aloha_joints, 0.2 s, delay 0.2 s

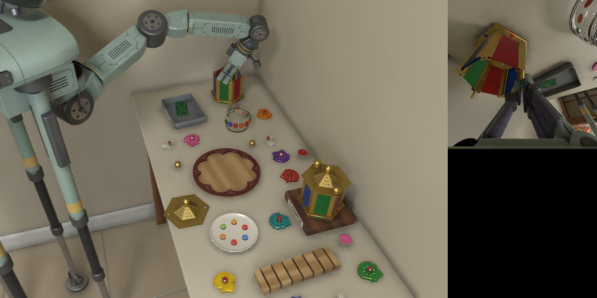R joints -9 111 116 54 68 109 24, 810 -77 894, -25 40 -88, -87 -49 2, 2. Torso joints 605. Base. Camera -213 -1068 1775, 54 52 -66, 70 -71 2
[-0.154, 1.932, 2.029, 0.937, 1.185, 1.909, 0.427, 0.01, 0.605, 0.000, 0.000, 0.000]

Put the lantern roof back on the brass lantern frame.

[-0.151, 1.929, 2.028, 0.927, 1.182, 1.913, 0.434, 0.14, 0.605, 0.000, 0.000, 0.000]
